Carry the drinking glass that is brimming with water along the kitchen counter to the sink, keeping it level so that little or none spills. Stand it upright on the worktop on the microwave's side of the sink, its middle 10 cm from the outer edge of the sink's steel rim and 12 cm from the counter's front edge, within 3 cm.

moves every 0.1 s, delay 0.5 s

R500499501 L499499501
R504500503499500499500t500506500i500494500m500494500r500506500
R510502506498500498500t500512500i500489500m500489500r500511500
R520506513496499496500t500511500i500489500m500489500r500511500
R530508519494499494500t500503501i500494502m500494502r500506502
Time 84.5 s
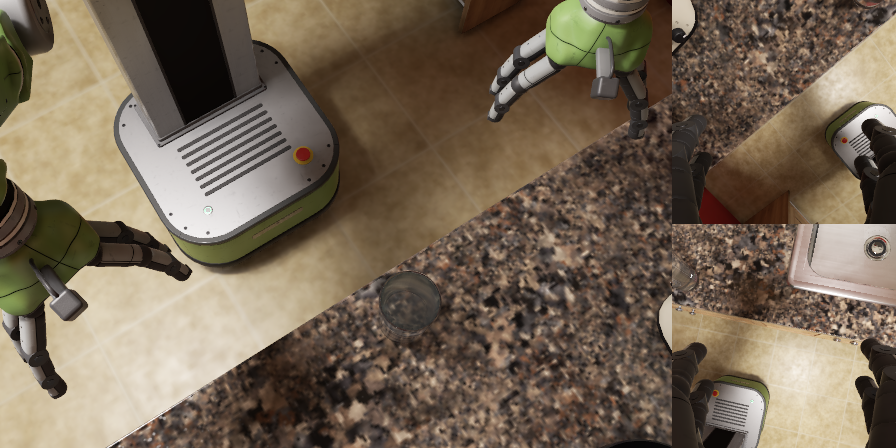C570 R448660288527593477430502429126t518426647i518574647m482574647r482426647e414648362 L562670347501599484401504516126t518574647i518426647m482426647r482574647e519642412

R537509524493499493500t500513502i500479503m500479503r500521503
R539509527493499493500t500499499i500499499m500499499r500501499 L500499502
R540510528493499492500t500499499
R540511527492499492500t500502500i500497499m500497499r500503499
R541511525492498492500t500500499i500504499m500504499r500496499
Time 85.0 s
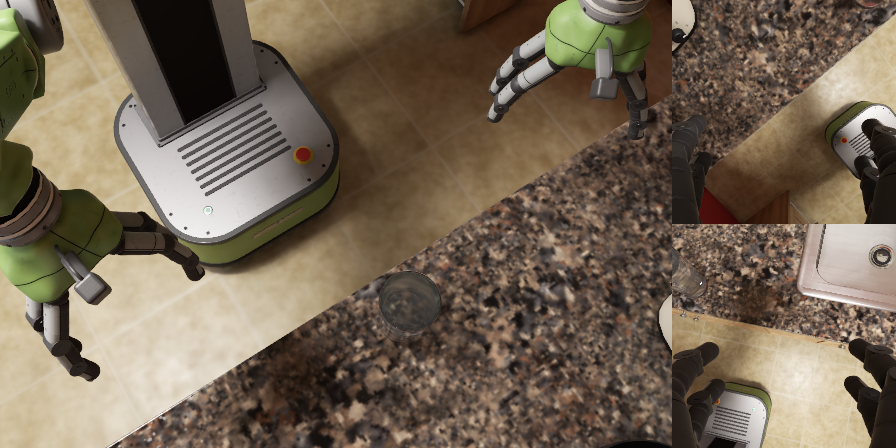C570 R454662291531591473431502428109t518438647i518562647m482562647r482438647e415652364 L562670347501599484401504516126t518574647i518426647m482426647r482574647e519642412

R542511524492498492500t500499499
R542512520492499491500
R543513516492499492500
R541512509493499493500
R536511503494499493500
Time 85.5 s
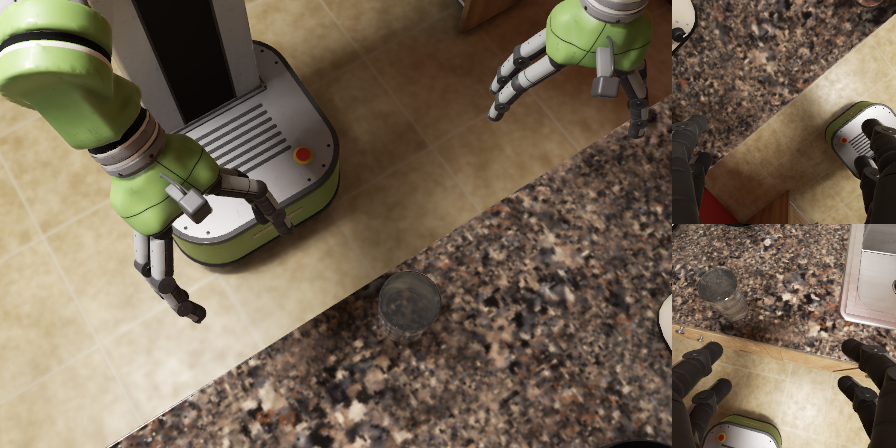C570 R476668304543582461432501427097t518442648i518555648m482555648r482445648e418666376 L562670347501599484401504516126t518574647i518426647m482426647r482574647e519642412

R527509499495499494500
R517506497496499496500
R509502497
Re505509496
Re504508496 Le501499499
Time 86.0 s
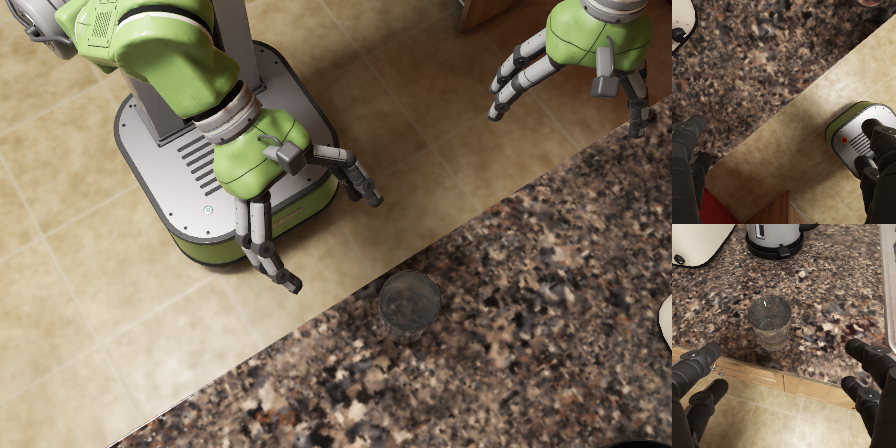C570 R499674312554569452433500426105t518439647i518560647m482560647r482440647e420676384 L562670347501599484401504516126t518574647i518426647m482426647r482574647e519642412

hold
hold
hold
L499500501
hold
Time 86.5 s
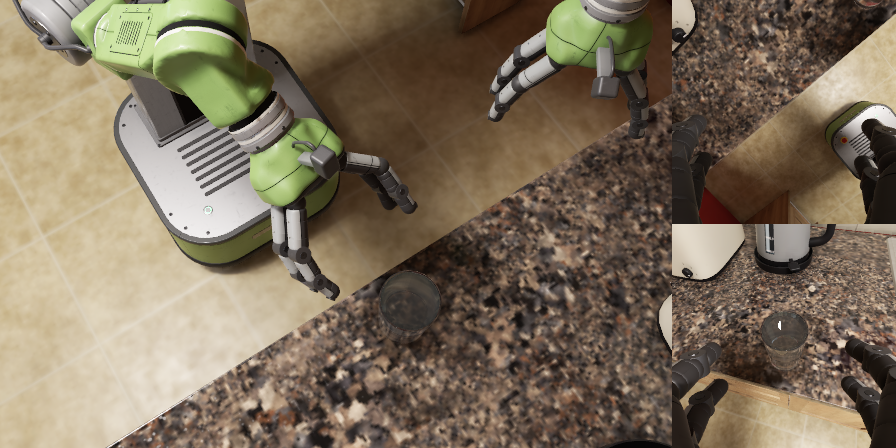C570 R506676311557564449434500425105t518439647i518560647m482560647r482440647e422679384 L562670347501599484401504516126t518574647i518426647m482426647r482574647e519642412

R498499502
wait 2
R500500500t500502500
R503504497t500504500i500498500m500498500r500502500
R506510494t500508501i500492501m500492501r500508501
R510519490t500504500i500496500m500496500r500504500
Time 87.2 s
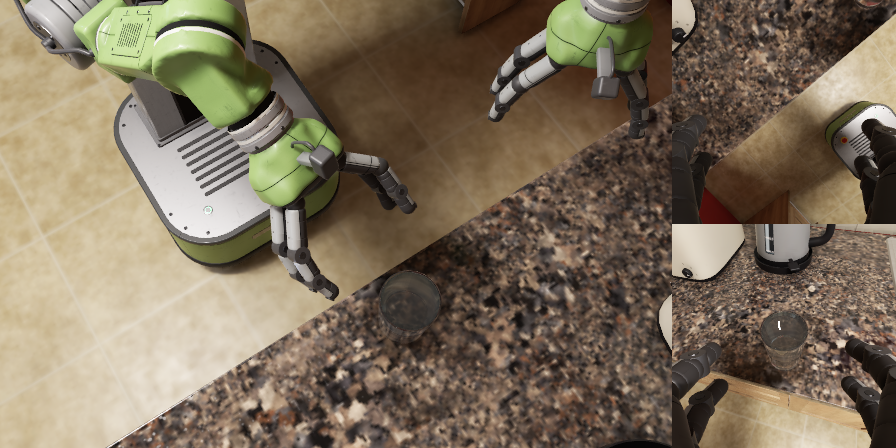C570 R506676311557565449434500425105t518439647i518560647m482560647r482440647e422680384 L562670347501599484401504516126t518574647i518426647m482426647r482574647e519642412

R513526487i500496500m500496500r500504500
R516527486500500499500i500497499m500497499r500503499
R516526486t500501500
R514523487t500503500i500496500m500496500r500504500
R512519489t500504500i500495500m500495500r500505500
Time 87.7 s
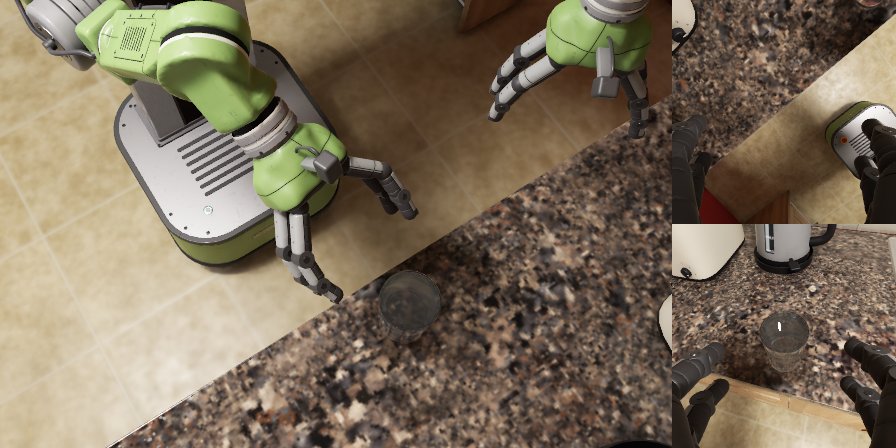C570 R507678309557565449434500425099t518443647i518558647m482558647r482442647e423681383 L562670347501599484401504516126t518574647i518426647m482426647r482574647e519642412

R509513492t500504500i500495500m500495500r500505500
R506508495t500503500i500496500m500496500r500504500
Rt500503500
R500500500t500503500
Rt500501500i500496500m500496500r500504500
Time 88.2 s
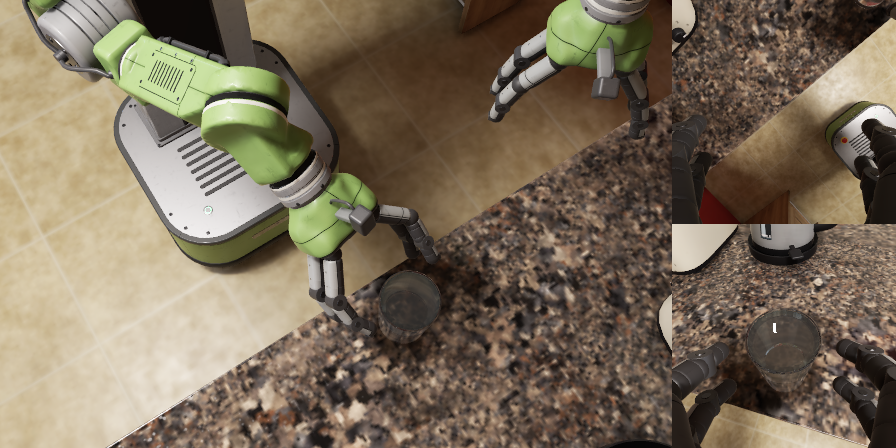C570 R515692302557565450434500425090t518446647i518552647m482552647r482448647e426682380 L562670347501599484401504516126t518574647i518426647m482426647r482574647e519642412

Rt500504500i500490500m500490500r500510500
Ri500496500m500496500r500504500
Rt500504500i500495500m500495500r500505500
Rt500504500i500495500m500495500r500505500
Rt500505500
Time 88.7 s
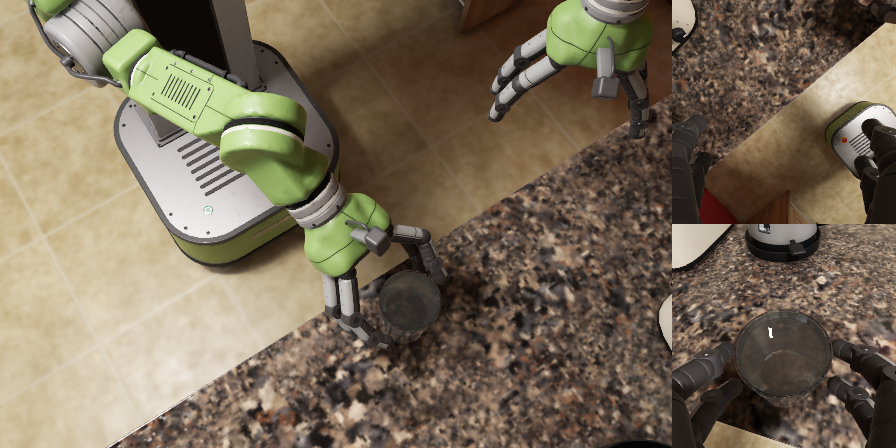C570 R518696299558564450434500425079t518452647i518547647m482547647r482453647e428682379 L562670347501599484401504516126t518574647i518426647m482426647r482574647e519642412

Rt500505500i500499500m500495500r500505500
Rt500505500m500495500r500505500
Rt500505500m500495500r500505500
Rt500499500m500495500r500505500
Rt500503499i500495499m500496499r500504499
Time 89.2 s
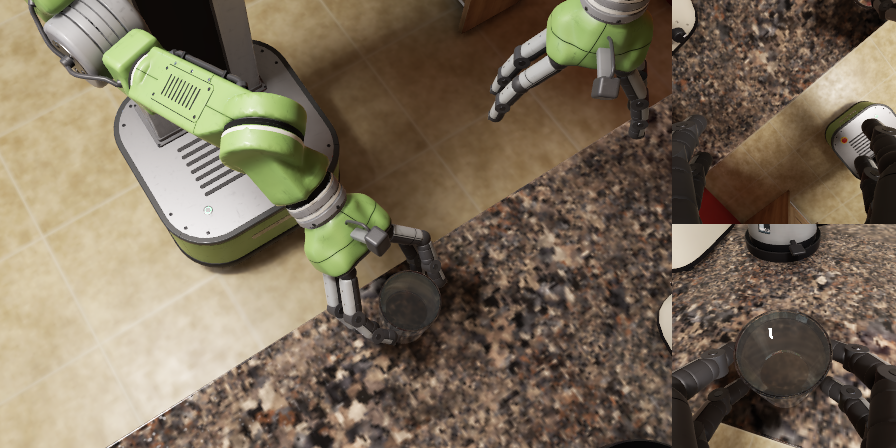C570 R518696299558564450434500425067t518457647i518539647m482539647r482461647e428682379 L562670347501599484401504516126t518574647i518426647m482426647r482574647e519642412

Rt500507499i500489498m500490498r500509498
Rt500510499i500485498m500486497r500513497
hold
R499498501
R499495501i500487498
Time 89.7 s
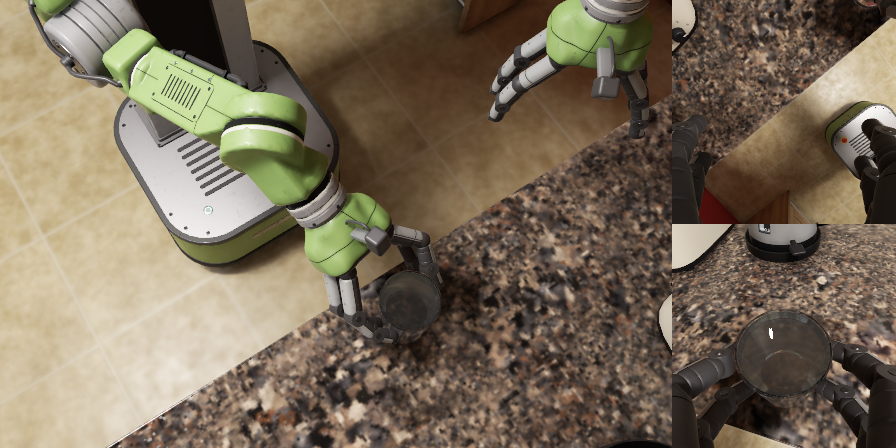C570 R519696299558564450434500425062t518461647i518539647m482534647r482466647e428682379 L562670347501599484401504516126t518574647i518426647m482426647r482574647e519642412

R499491501501500501500
R499488501
R499486501t500510498i500486498m500486497r500514497
R499488501
R499490501
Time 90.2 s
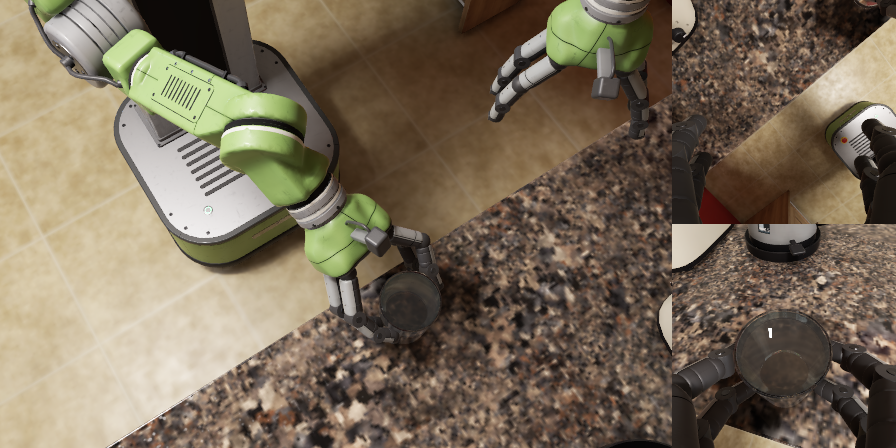C570 R518696299557564450434500425059t518462647i518537646m482533647r482467646e428682379 L562670347501599484401504516126t518574647i518426647m482426647r482574647e519642412

R499494501
hold
hold
hold
hold
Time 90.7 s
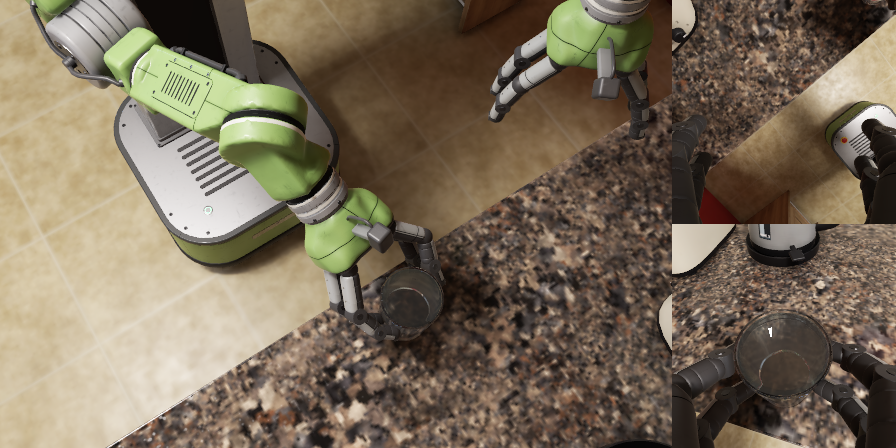C570 R519692299557566450434500425059t518462646i518537646m482533647r482467646e429681377 L562670347501599484401504516126t518574647i518426647m482426647r482574647e519642412

hold
hold
hold
hold
R498498501
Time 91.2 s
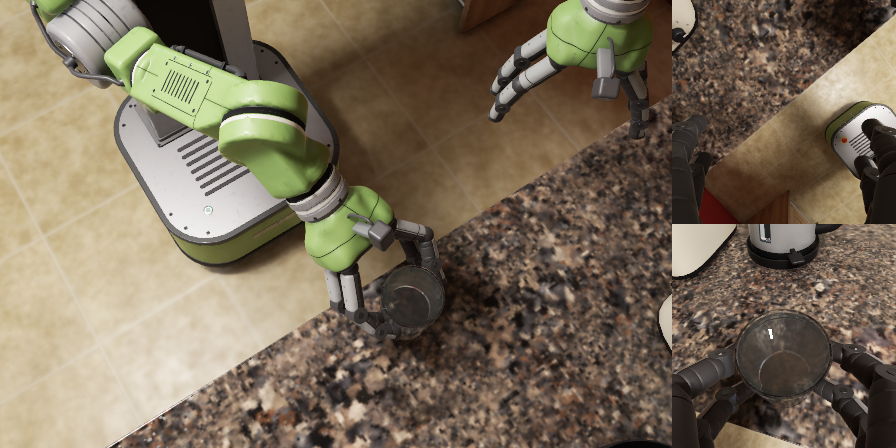C570 R519691299557566450434500425059t518462646i518538646m482533647r482467646e430680377 L562670347501599484401504516126t518574647i518426647m482426647r482574647e519642412

R498498500
R498498499
R497498497499501499500
R496498496
R495498494500501500500
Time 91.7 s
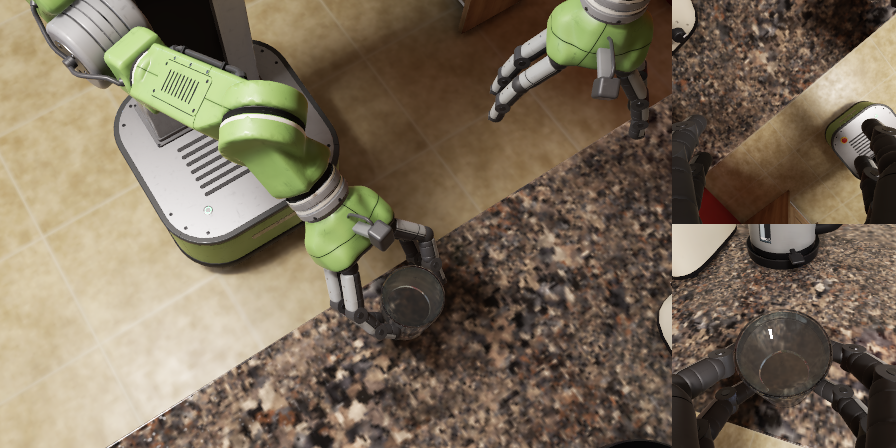C570 R519691299557566450434500425059t518462646i518538646m482533647r482467646e430680377 L562670347501599484401504516126t518574647i518426647m482426647r482574647e519642412

R494498492500502500500
R493498489500503500500
R492498487500503500500
R491498484500503500500
R489498483500503500500
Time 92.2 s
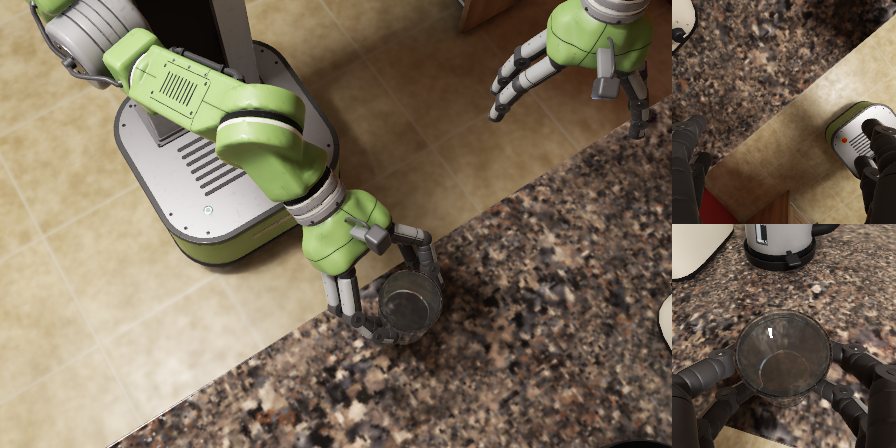C570 R518691297557565449433500426059t518462646i518538646m482533647r482467646e429680377 L562670347501599484401504516126t518574647i518426647m482426647r482574647e519642412

R488497481499504500500
R488498479499504500500
R488499478500505500500
R488498479500505500500
R488499481499504500500
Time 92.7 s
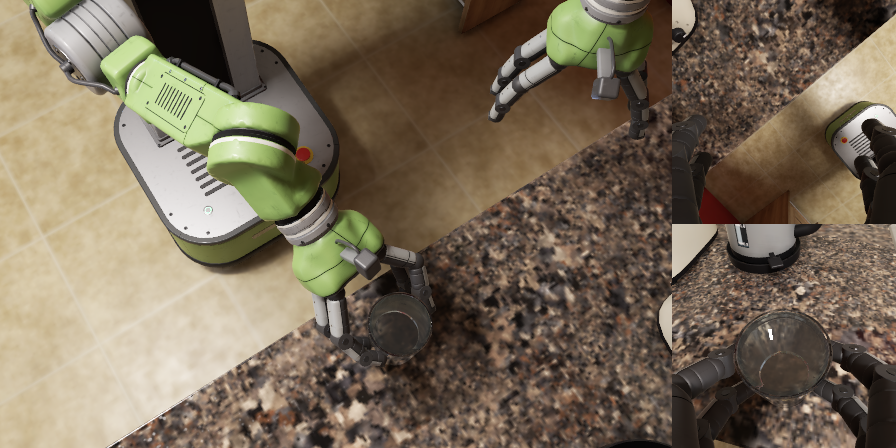C570 R515691291554565447430501429059t518462646i518538646m482533647r482467646e430679374 L562670347501599484401504516126t518574647i518426647m482426647r482574647e519642412

R489499482499503499500
R490501484500503499500
R492502486500503500500
R493504489500503500500
R494504491499502500500
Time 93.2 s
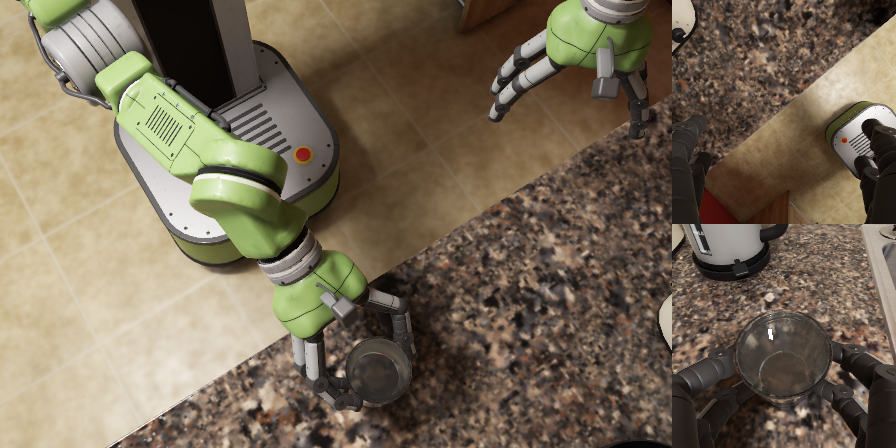C570 R509691279550566443425500434059t518462646i518538646m482533647r482467646e430677369 L562670347501599484401504516126t518574647i518426647m482426647r482574647e519642412

R495503493499502500500
R496503495
R497503498
R497502499
R498501500
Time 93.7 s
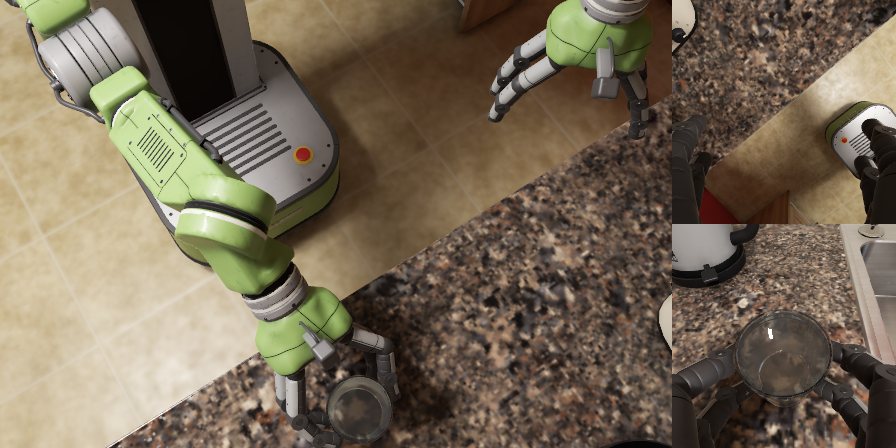C570 R504693270547565441421501438059t518462646i518538646m482533647r482467646e430676366 L562670347501599484401504516126t518574647i518426647m482426647r482574647e519642412

R499500501
hold
R499500502
hold
hold
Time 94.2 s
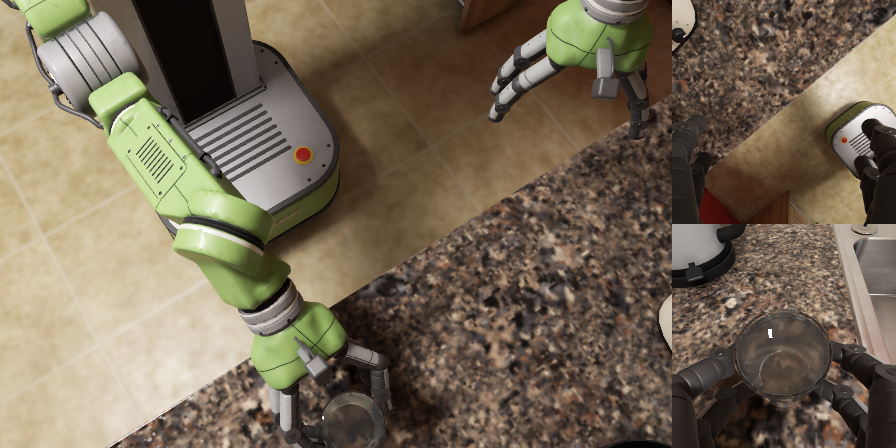C570 R503695267546565439420500440059t518462646i518538646m482533647r482467646e430677365 L562670347501599484401504516126t518574647i518426647m482426647r482574647e519642412

hold
hold
hold
R500500500t500506499i500492499m500492499r500508499
Rt500501500i500499500m500499500r500501500
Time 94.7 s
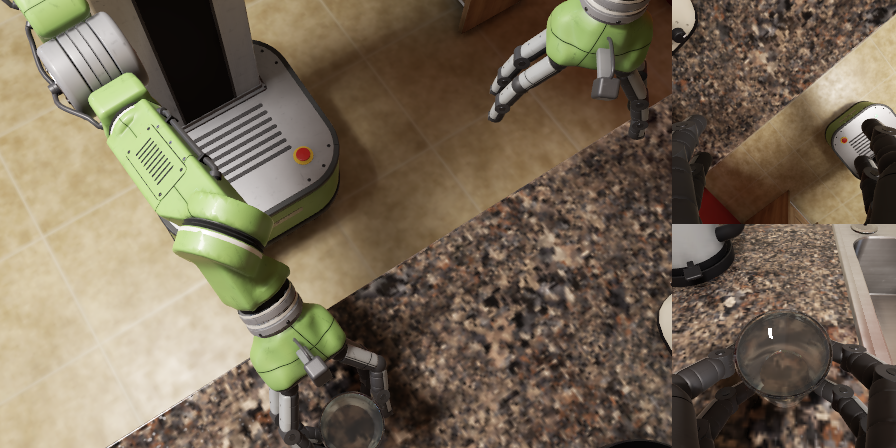C570 R503696267546565439420500440059t518462646i518538646m482533647r482467646e430677365 L562670347501599484401504516126t518574647i518426647m482426647r482574647e519642412

R499500501t500499500i500501500m500501500r500499500
Rt500498500i500501500m500501500r500498500
Rt500498500i500502500m500502500r500498500
Rt500498500i500503500m500503500r500498500
Rt500493500i500507500m500511500r500490500
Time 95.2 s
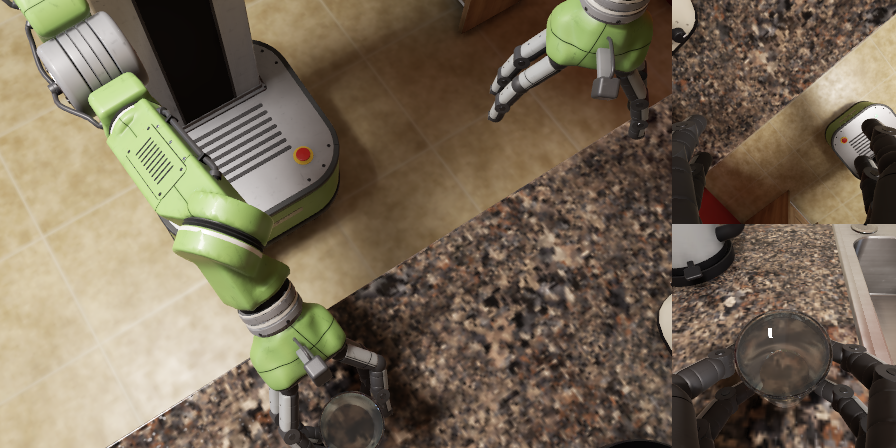C570 R503696267546565439420500440059t518462646i518538646m482533647r482467646e430677365 L562670347501599484401504516126t518574647i518426647m482426647r482574647e519642412

Rt500495500i500505500r500490500
hold
hold
R498497502t500496500i500504500m500505500r500495500
R496494505501501500500t500491500i500510500m500510500r500490500
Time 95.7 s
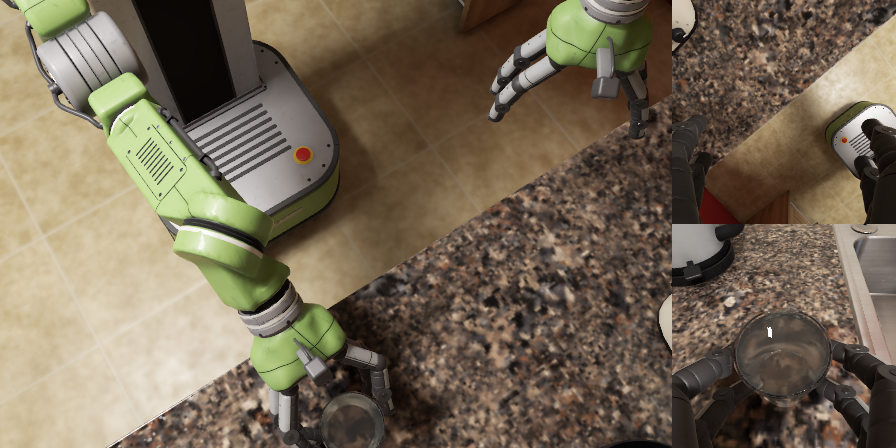C570 R503696267546565439420500440065t518459646i518540647m482536647r482464647e430677365 L562670347501599484401504516126t518574647i518426647m482426647r482574647e519642412

R492488510t500486500i500515500m500515500r500485500
R489481516501500501500t500486501i500517500m500517500r500483500
R485475520t500482500i500518500m500518500r500482500
R483470523501500501500t500487500i500515499m500514499r500486499
R482468524502500501500t500492500i500509500r500492500
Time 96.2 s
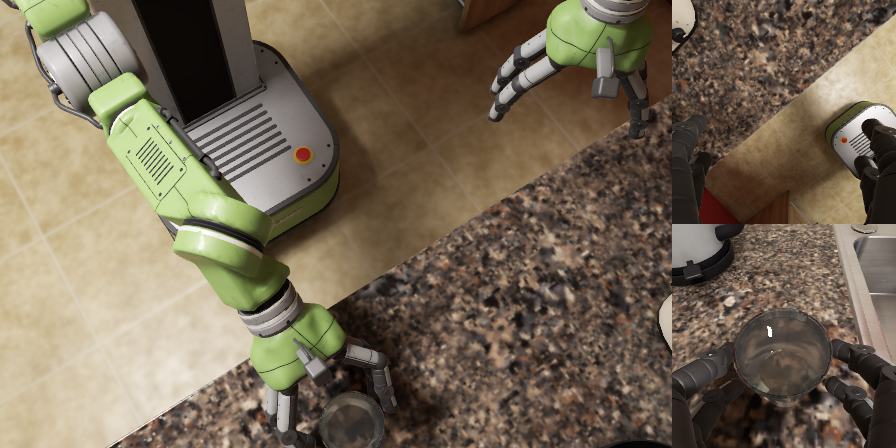C570 R503696267546565439420500440076t518454646i518546647m482546647r482454647e430677365 L562670347501599484401504516126t518574647i518426647m482426647r482574647e519642412

R482467524t500496500i500503500m500503500r500497500
R483467523502500501500
R484468522
R486471519501500501500
R489479514501500501500
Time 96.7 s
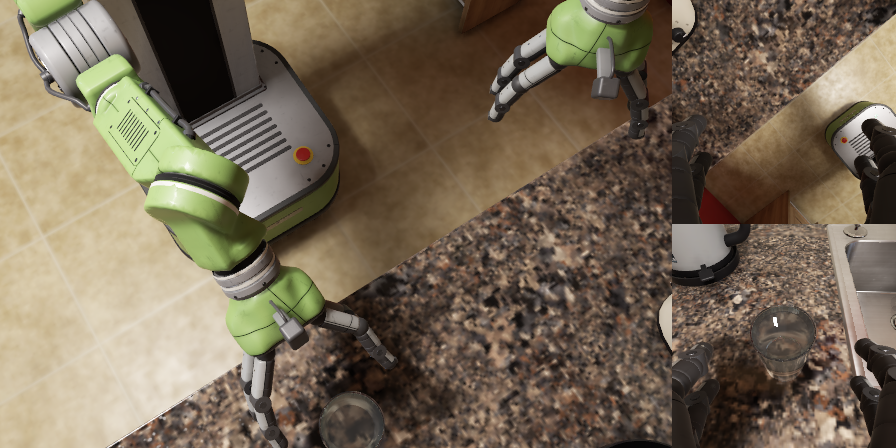C570 R496686275545566440420500440126t518429647i518571647m482571647r482429647e427677369 L562670347501599484401504516126t518574647i518426647m482426647r482574647e519642412

R493487508t500501500
R497494504
hold
hold
hold
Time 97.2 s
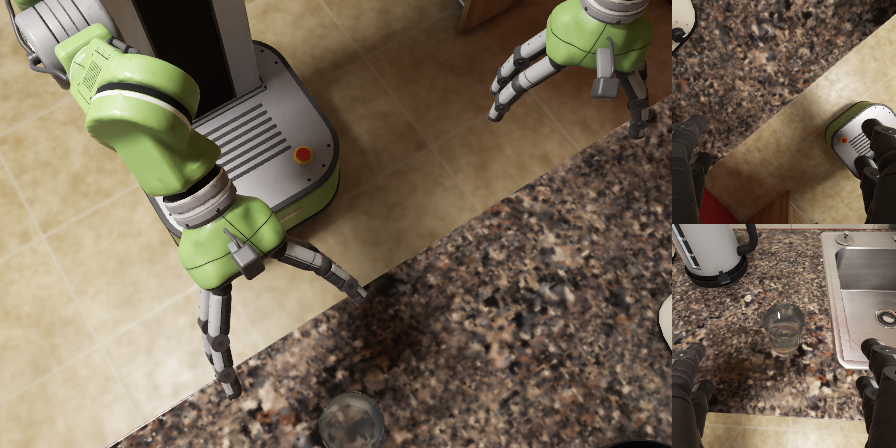C570 R488669287544568441420500440126t518425647i518574647m482574647r482426647e424674373 L562670347501599484401504516126t518574647i518426647m482426647r482574647e519642412

hold
hold
hold
hold
hold
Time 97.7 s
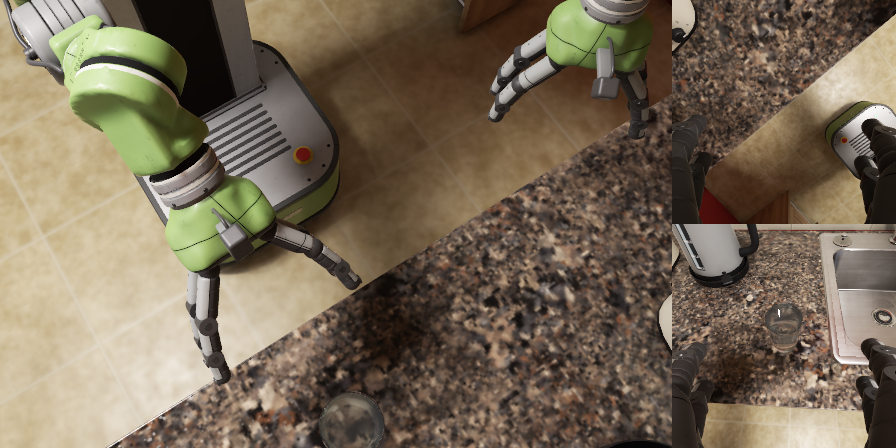C570 R486666289543569442420500440126t518426647i518574647m482574647r482426647e424672373 L562670347501599484401504516126t518574647i518426647m482426647r482574647e519642412

hold
hold
hold
hold
hold
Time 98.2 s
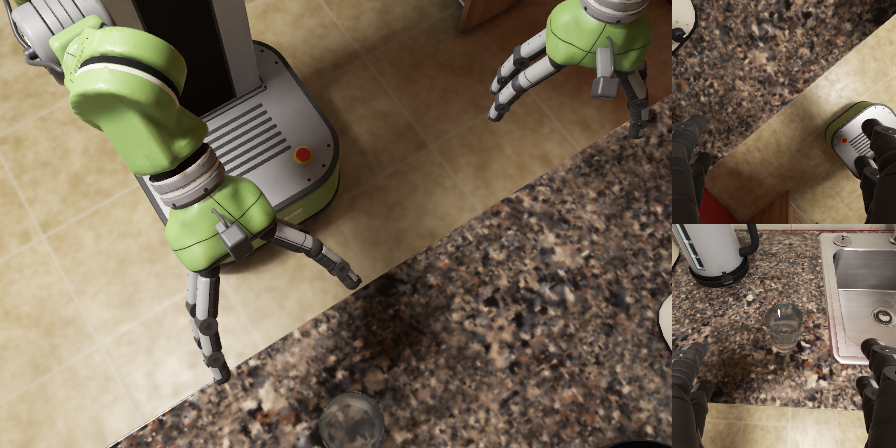C570 R486666289543569442420500440126t518426647i518574647m482574647r482426647e424672373 L562670347501599484401504516126t518574647i518426647m482426647r482574647e519642412

hold
hold
hold
hold
hold
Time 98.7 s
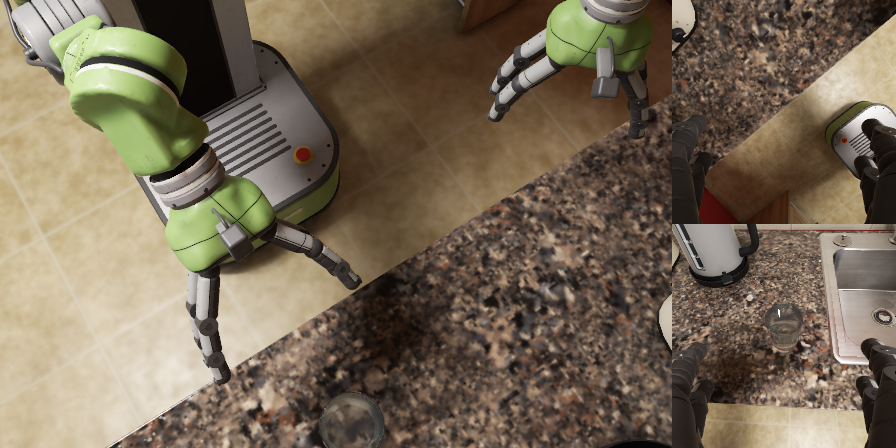C570 R486666289543569442420500440126t518426647i518574647m482574647r482426647e424672373 L562670347501599484401504516126t518574647i518426647m482426647r482574647e519642412

hold
hold
hold
hold
hold
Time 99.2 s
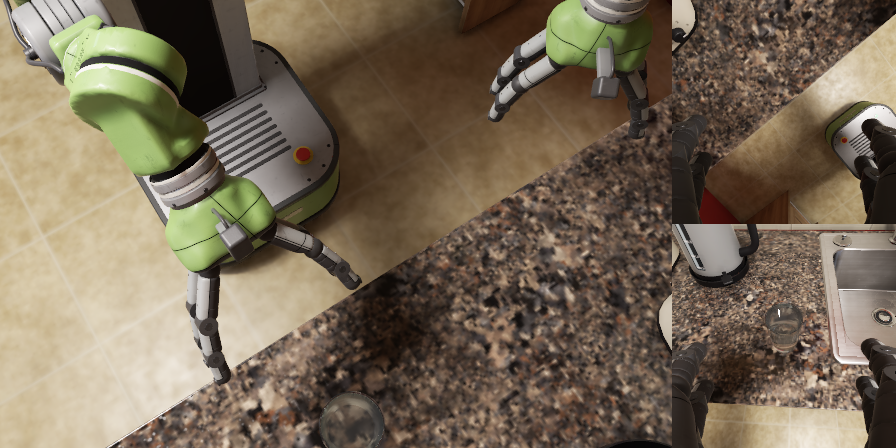C570 R486666289543569442420500440126t518426647i518574647m482574647r482426647e424672373 L562670347501599484401504516126t518574647i518426647m482426647r482574647e519642412

done
